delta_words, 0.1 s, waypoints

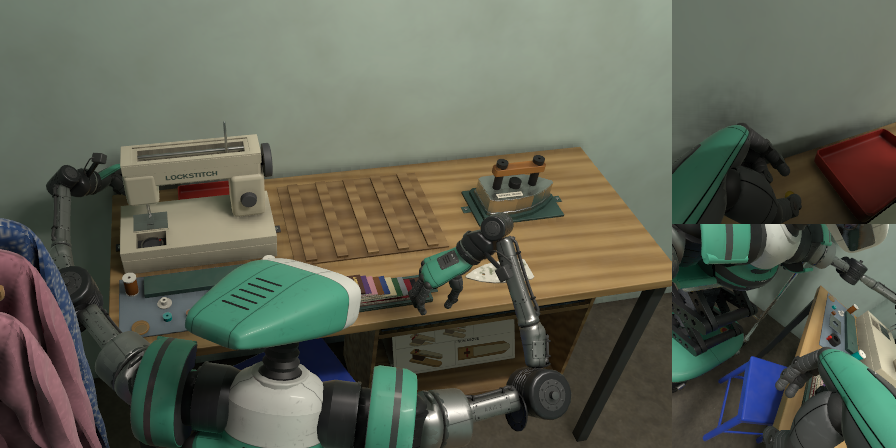R 250 1101 969, 0 100 -1, -98 0 -20, 40, tips 15 19 124, 23 75 126, 6 74 126, -10 40 66, -21 39 60. L -448 1155 1375, 71 70 6, 5 3 -100, 12, tips 15 -28 124, 15 -65 125, 6 -44 74, -10 -40 66, -21 -39 60. Base. Camera 1986, 3 67 74, 100 -4 0

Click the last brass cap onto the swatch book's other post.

R away 1 tipaway 0 close 1t500500500i500500500m500500500r500500500l500500500 L right 6 down 22 away 2 tipaway 0 close 1t500500500i500500500m500500500r500500501l500500501 B500500500
